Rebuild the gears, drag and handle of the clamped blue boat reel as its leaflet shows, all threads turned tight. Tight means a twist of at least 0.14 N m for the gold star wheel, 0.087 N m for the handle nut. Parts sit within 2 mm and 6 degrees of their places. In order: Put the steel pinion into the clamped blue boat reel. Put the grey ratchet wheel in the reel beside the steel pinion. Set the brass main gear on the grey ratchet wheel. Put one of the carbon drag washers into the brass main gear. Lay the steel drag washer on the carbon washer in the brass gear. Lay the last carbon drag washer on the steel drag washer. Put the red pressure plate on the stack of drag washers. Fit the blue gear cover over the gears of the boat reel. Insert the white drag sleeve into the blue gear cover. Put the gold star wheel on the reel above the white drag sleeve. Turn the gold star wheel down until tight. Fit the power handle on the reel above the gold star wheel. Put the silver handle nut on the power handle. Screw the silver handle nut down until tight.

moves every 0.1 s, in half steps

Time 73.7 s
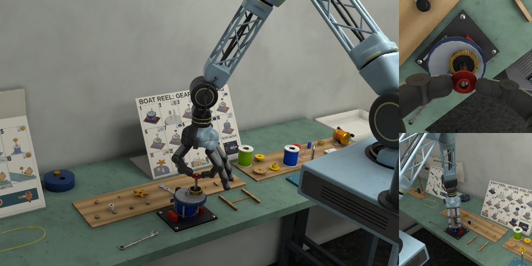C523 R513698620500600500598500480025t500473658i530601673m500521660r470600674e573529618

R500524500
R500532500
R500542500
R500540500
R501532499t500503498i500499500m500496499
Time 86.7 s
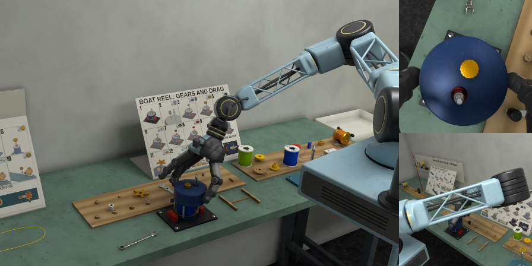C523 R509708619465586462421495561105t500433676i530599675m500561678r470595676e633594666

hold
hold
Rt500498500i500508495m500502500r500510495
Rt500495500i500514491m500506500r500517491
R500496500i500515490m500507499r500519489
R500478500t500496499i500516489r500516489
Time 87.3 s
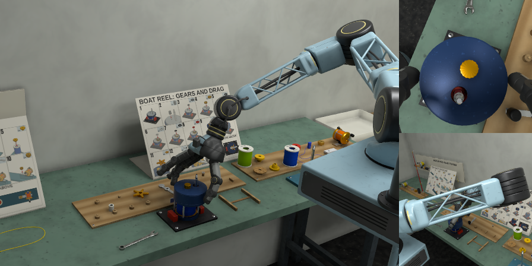C523 R509707619465586462421495561115t500429677i530612667m500567678r470612667e633593666

R497458500500504500500t500493499i500514489m500499499r500515488
R484442499500516500500t500498499i500510492m500494500
R470442497500528500500t500503499m500491500
R466462496501532499500t500508500m500489500e460414482
R470488497501530499500t500510500m500489500e450424481
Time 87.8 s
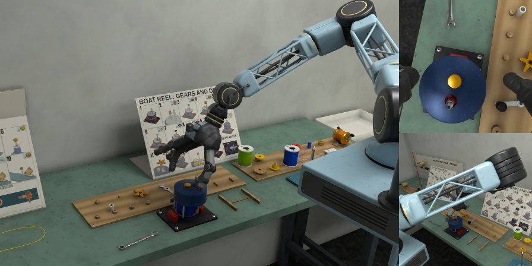C523 R503695619459586470435495576105t500430676i530624658m500558678r470624657e630578663

R473500497500526500500t500511500m500488500e444432478
R473502497501526501500t500510500m500488497e438428473
R472500498501526501500t500509500m500488492e425420463
R470500497501526501500t500509500m500488487e413414452
R474500498501524499500t500509500m500490485e423428453
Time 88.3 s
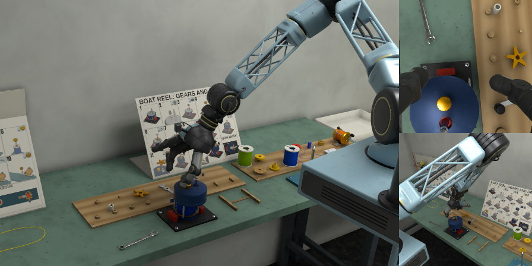C523 R496696618453586481453494588076t500441676i530624657m500540670r470624657e611558655

R481500496501520499500t500509500m500490490e444460467
R483502498500520500500t500510497m500490495e473490488
R482502499500520500500t500511491m500495498
R480502498500520500500t500512486m500497499
R480502498503518500500t500511485m500497500
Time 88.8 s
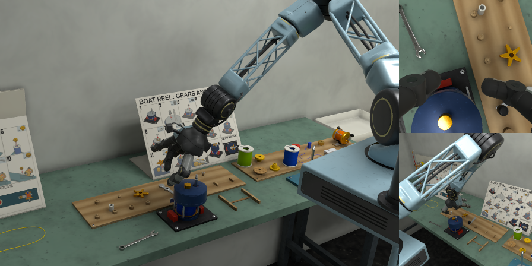C523 R490696618450586491472494596046t500459666i530625657m500529660r470624657e604557652

R480504498501518501500t500510489m500497500
R479504499500520500500t500508494
R476504499500524500500t500507498
R460506496503538500500t500498504
R443510494503554500500t500498503i500499501m500494498r500498502e454580514
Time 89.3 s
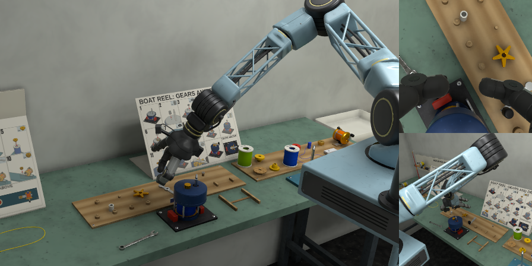C523 R484697618450586503494493600034t500469658i530625657m500526660r470624657e602569657

R429512491503564500500t500503500i500500499m500499500r500501500e419582499
R420514492503572500500m500501500e389572479
R415514489503576500500e368564460
R413514490504578498500i500505496e361556444
R418516492504576498500i500505496e365552434
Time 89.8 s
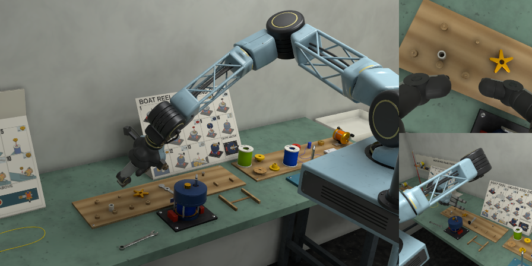C523 R460701617465586537562492578031t500471658i530621660m500526660r470624658e574588651

R425522490504568498500e379550431
R436526492504558498500
R457524496503538500500e429524447
R479518497503520500500e456508465
R490512499503510500500e472504477
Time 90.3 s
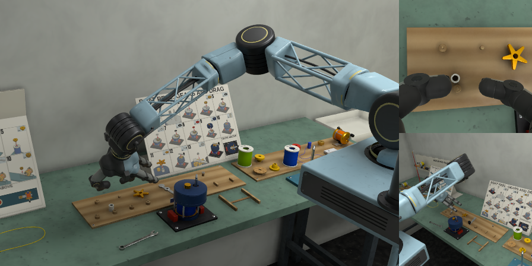C523 R449707616483586549587490549031t500472658i530625657m500526660r470624658e551597636

R490512499501508501500
R492516500500506500500
R494514500500504500500
R496514499500504500500
R496516499500504500500
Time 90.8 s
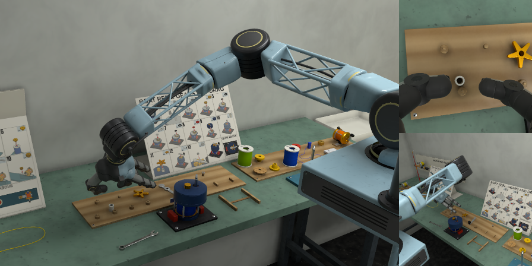C523 R447710616485585550589490544031t500472658i530625657m500526660r470624658e547600633

R496516499500504500500
R497514500
R500514500500502500500
R500516500
R499516499
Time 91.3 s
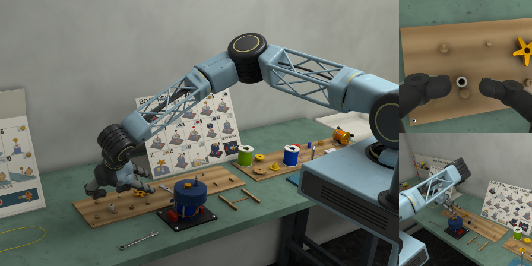C523 R446715616486586550590490542031t500472658i530625657m500526660r470624658e546603632

R499514499
R500514500
R501514501
R501514501
R500514500
